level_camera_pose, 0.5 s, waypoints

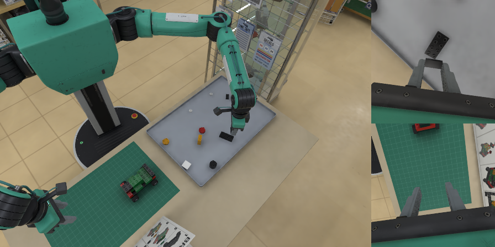R -352 749 165, 19 97 17, 68 -1 -74, 46. L 222 878 548, 1 100 -1, 9 0 100, 31. Base. Camera 963, 1 84 55, 100 -1 0
R412687291519597517568499426046 L555719387501600499509500600031 B500500500

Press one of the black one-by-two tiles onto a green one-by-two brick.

L517712362500600500538500593000
